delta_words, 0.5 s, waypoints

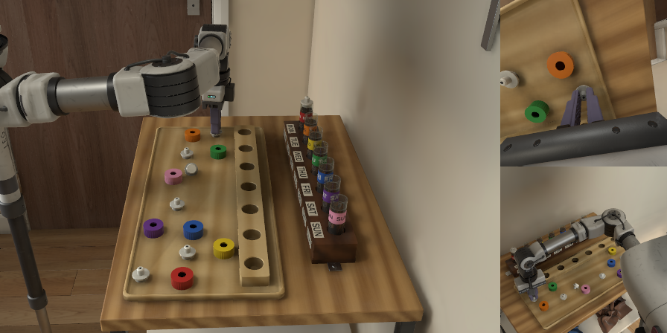R -71 662 1257, 0 100 0, 10 0 100, 11. Base. Camera 696, 1 53 85, 100 -2 0

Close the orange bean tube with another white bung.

R right 20 up 30 near 8 cw 1 close 11 B500500500
